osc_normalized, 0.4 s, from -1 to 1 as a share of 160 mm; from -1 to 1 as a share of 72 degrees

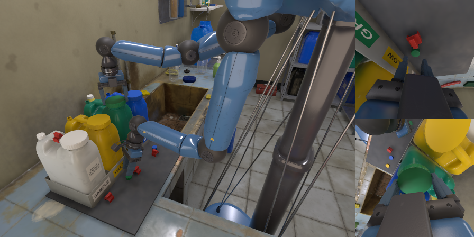R 578 180 649, 4 1 -100, 55 83 2, 85. L 446 284 384, 13 32 -94, -92 38 0, 37. Base. Camera -90 670 1039, 48 -70 -53, -83 -56 -1

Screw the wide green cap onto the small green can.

[0.000, -0.004, -0.009, 0.000, 0.002, -0.110, -0.60, 0.000, 0.000, 0.000, 0.000, 0.000, 0.000, 0.21, 0.000, 0.000, 0.000]
